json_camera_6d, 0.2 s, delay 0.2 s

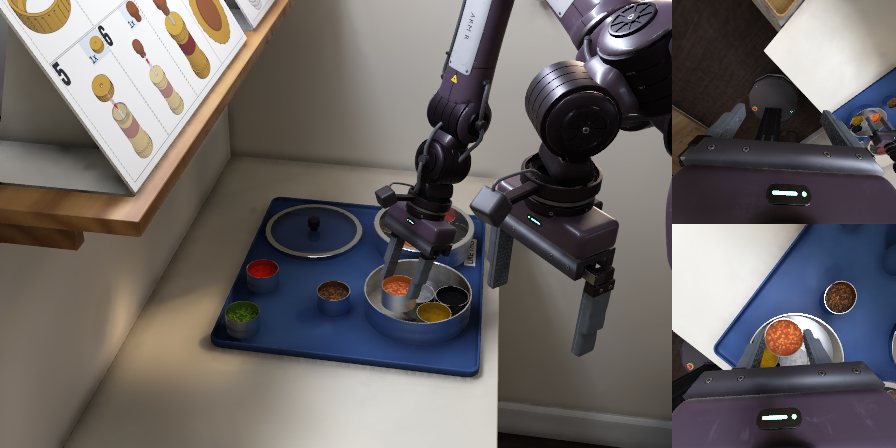R 103 92 1366, -28 90 34, -58 -44 69, 55. L 197 80 829, -1 84 54, -52 -46 72, 110. Base. Camera 908, 1 -84 -54
{"right": {"position": [0.103, 0.092, 1.366], "rotation": [-0.765, 0.005, -0.644, -0.579, -0.441, 0.686], "gripper": 0.055}, "left": {"position": [0.197, 0.080, 0.829], "rotation": [-0.857, 0.273, -0.438, -0.516, -0.463, 0.720], "gripper": 0.110}, "base": [0.000, 0.000, 0.000]}

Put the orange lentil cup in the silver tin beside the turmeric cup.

{"right": {"position": [0.102, 0.119, 1.381], "rotation": [-0.765, 0.005, -0.644, -0.579, -0.442, 0.685], "gripper": 0.045}, "left": {"position": [0.196, 0.080, 0.830], "rotation": [-0.857, 0.272, -0.438, -0.516, -0.464, 0.720], "gripper": 0.110}, "base": [0.000, 0.000, 0.000]}
